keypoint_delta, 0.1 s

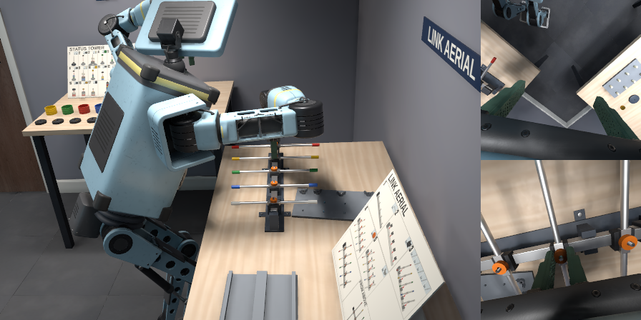R 69 770 1528, 0 100 0, 7 0 100, 19. L -251 492 1869, 0 100 0, -43 0 90, 110. Base. Camera 1628, -3 46 89, 100 7 0

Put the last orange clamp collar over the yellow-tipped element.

R500504500501500519498500481 L500500500 B500500500
